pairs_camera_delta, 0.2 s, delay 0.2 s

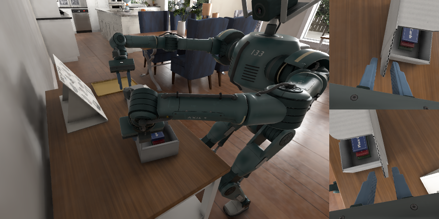R -181 -107 799, 16 99 6, -95 17 -25, 30. L -77 83 547, -16 44 88, 95 -16 26, 26. Base. Camera 551, 2 -84 -55

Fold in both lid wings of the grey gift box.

R: position x=+3 y=+22 z=+1 rotation rx=+0.2 ry=+0.0 rz=+0.3 | L: position x=+0 y=+0 z=+0 rotation rx=-0.1 ry=+0.1 rz=-0.1 | base forward=+0 left=+0 turn_left=+0.0
